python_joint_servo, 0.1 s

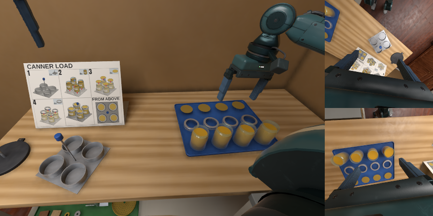R joints 43 95 -28 114 106 -98 38, 334 -423 268, 3 13 -99, 27 95 13, 110. L joints 140 13 -121 66 -40 98 -137, 478 92 457, 0 0 -100, 0 100 0, 110. Torso joints 464. Base. Head -27 40. Camera 104 -39 541, 68 -35 -65, -46 -89 0
right.servo_j([0.755, 1.665, -0.487, 1.981, 1.857, -1.717, 0.668])
right.gripper.move(0.110)
left.servo_j([2.448, 0.233, -2.105, 1.160, -0.703, 1.710, -2.392])
left.gripper.move(0.110)
torso.move(0.464)
base.move(0.000, 0.000, 0.000)
head.move(-0.478, 0.704)

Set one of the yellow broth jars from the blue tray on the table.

right.servo_j([0.763, 1.534, -0.535, 1.996, 1.745, -1.743, 0.671])
left.servo_j([2.446, 0.237, -2.107, 1.173, -0.706, 1.700, -2.387])
torso.move(0.468)
head.move(-0.476, 0.704)
